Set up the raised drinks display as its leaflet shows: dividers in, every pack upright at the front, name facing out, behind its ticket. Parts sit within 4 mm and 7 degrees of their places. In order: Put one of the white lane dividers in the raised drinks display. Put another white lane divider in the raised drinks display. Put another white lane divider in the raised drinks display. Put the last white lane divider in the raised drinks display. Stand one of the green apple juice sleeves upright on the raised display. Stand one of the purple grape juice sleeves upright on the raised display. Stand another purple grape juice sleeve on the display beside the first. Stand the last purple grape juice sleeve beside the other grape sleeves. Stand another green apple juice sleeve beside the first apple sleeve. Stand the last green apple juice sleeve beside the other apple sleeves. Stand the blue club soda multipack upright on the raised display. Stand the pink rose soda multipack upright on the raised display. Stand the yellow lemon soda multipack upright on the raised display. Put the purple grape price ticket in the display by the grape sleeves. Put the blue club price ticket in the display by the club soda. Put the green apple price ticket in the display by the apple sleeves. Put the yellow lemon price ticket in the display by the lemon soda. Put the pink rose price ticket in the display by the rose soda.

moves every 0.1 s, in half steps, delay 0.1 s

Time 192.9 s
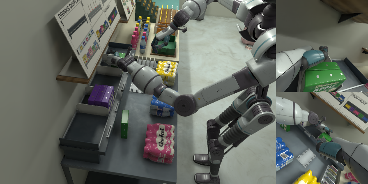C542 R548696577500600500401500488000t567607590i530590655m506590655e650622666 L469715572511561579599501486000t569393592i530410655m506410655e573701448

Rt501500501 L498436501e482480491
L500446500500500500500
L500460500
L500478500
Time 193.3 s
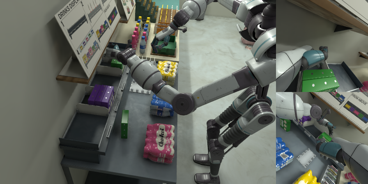C542 R548696577500600500401500488000t568606591i530590655m506590655e650622666 L469704572511561579599501486000t569393592i530410655m506410655e570698447

hold
L500502500
hold
hold
hold
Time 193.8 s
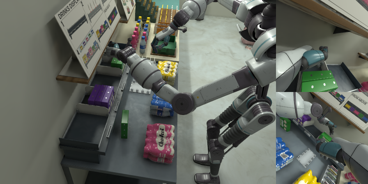C542 R548696577500600500401500488000t568606591i530590655m506590655e650622666 L469703572511561579599501486000t569393592i530410655m506410655e570697447

Rt510483520i500501500m500502500 L519490499
Rt503457543i500505500m500505500 L539480493
Rt474430557i500508500m500509500 L555470481497500502500
Rt451426544i500511500m500510500 L564466465494502502500t499500499
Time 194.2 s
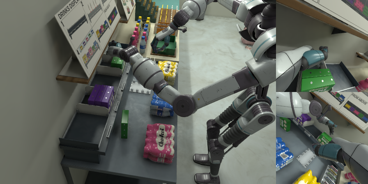C542 R548696577500600500401500488005t572569631i530594655m506594655e650622666 L476700571510562578599501486000t569393592i530410655m506410655e572701443

Rt455445522i500511500m500511500 L557474438486506500500
Rt474466505i500511500m500511500 L541486408480510502500e496484410
Rt488478500i500511500m500511500 L531494393478512503500
R498502497t494483500i500511500m500511500 L528496390480510502500t499500500
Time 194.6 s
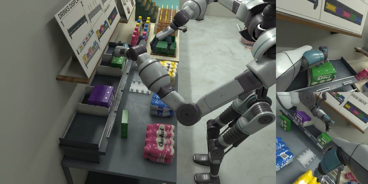C542 R548696577500600500401500488077t526511654i530608655m505608655e650622666 L486696553511571569598502482000t568393591i530410655m506410655e574700426

R494504485500494500500t496485500i500511500m500511500 L529498392481510501500
R487506470500486500500t497487500i500511500m500512500 L531496393481510501500t499500500
R478510454500478500500t498489499i500507501m500512500 L529496392481510501500t499501499
R471514437500472500500t499491498i500506500m500510499e437498480 L528498390482508503500e516470404
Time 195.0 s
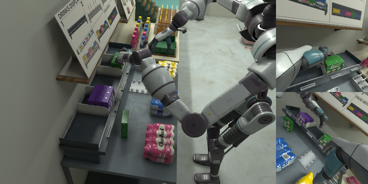C542 R545697571500600500402500478109t521493654i530623655m505623655e644622664 L493696530513580558597501476000t567393591i530410655m506410655e577696406

R462518421500468500500i500505499e417498472 L527498388482508503500t499501499
R458520408500466500500t500497499e403500463 L528496390484508501500t499500499
R454522403500466500500i500503499e401504457 L528496390485508503500
R454522403498468501500e402506451 L529498392485508503500t501500501
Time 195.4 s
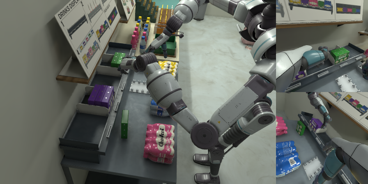C542 R537701552501600501411501455119t521488652i530627654m505629654e624622656 L499696507513587548596501472000t566394590i530410655m506410655e583690386

R456522402498470501500e403506445 L531498391485506503500
R456526402498472501500e406510441 L531500391484506501500t502500502
R455520400498472501500e409508436 L528494390485506503500t502499501
R456522402498472501500e413508431 L528496390485508503500
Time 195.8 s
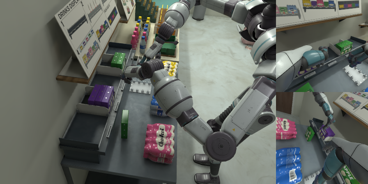C542 R527706531500600500423501437119t521488652i530628654m505629654e603623643 L506696483512592537595501468000t568394591i530410655m506410655e593682368

R454524403498474501500e417508426 L531496391485508503500
R454522403498474501500e422510423 L531498391485506503500
R456522402498474501500e426512418 L529498392485506503500
R456522402498474501500e429514415 L531498393486508505500
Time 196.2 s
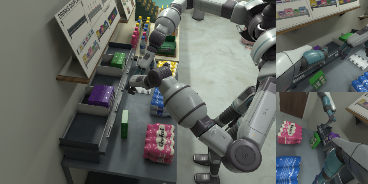C542 R517711510501600500437500423119t521488652i530628654m505629654e586625626 L513696460510596527593500463000t568393591i530410655m506410655e605670351

R454522403498472501500e434518412 L531498393485508506500
R456524402498472501500e440524410 L531498393482506505500
R456522402498472501500e446530406 L531496393482506505500
R454522403498472501500e451538402 L531498398483508507500
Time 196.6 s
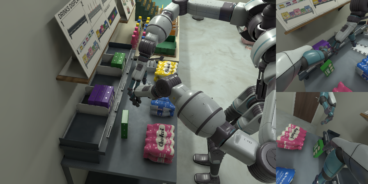C542 R507716489501600500454500411119t521488652i530628654m505629654e572630606 L519696436506599514591500459000t569393592i530410655m506410655e620653336

R454522403500470503500 L529498409483508507500
R457522403500468503500 L524498422483508507500
R456520406498466501500 L517498440487506506500
R458520412498464501500e474550386 L512500458491504504500
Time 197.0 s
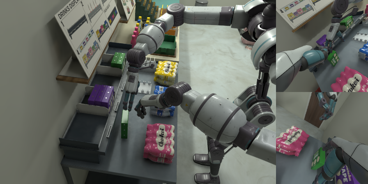C542 R498720468501600499477500403119t521488652i530628654m505629654e564641583 L524695419501600502589500454000t569393592i530410655m506410655e632633329

R466522426500468503500e482538393 L506500477494502502500
R474520442500474503500e490530412
R484526467500484503500
R495534489 L501500502
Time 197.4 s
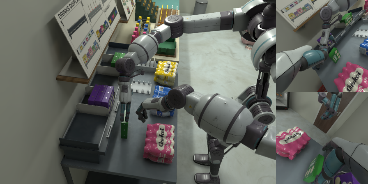C542 R492726455500600499496499400119t521488652i530628654m505629654e562649564 L525696415500600499588500453000t569393592i530410655m506410655e633630328

R498522501
R501506502500500500500
hold
hold
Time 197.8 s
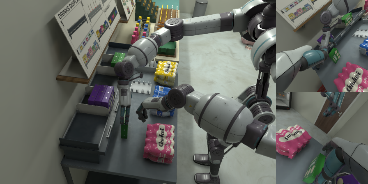C542 R492728456500600499497499400119t521488652i530628654m505629654e562651563 L525695416500600499588500453000t569393592i530410655m506410655e633630328

hold
hold
hold
hold
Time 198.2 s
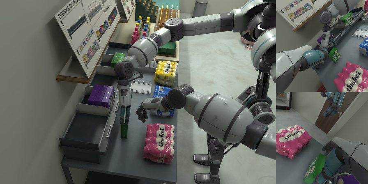C542 R492728455500600499497499400119t521488652i530628654m505629654e562651563 L525695416500600499588500453000t569393592i530410655m506410655e633630328

hold
Lt499500500
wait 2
R496516498501504502500
R493532497501508502500 Lt499501499
R496546498
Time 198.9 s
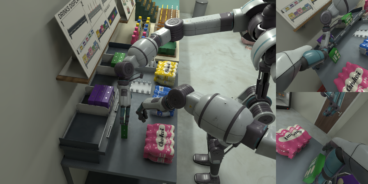C542 R492731455500600500495500400119t521488652i530628654m505629654e562653562 L525695416500600499588500453000t568393591i530410655m506410655e633630328

R497546500e504522492
R500542500498502501500e504518492 Lt499500499
R500534500 Lt499500499
R500516500
